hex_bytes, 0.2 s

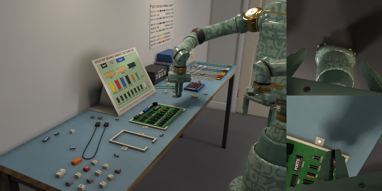R 187 500 1389, 0 100 1, 100 0 9, 6. L 466 479 1049, -1 100 0, -50 0 86, 110. Base. Camera 574, 0 34 94, 100 0 0

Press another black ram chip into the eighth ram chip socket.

62C70F82D80D7EE3D6FF3800800800800800800000800800800
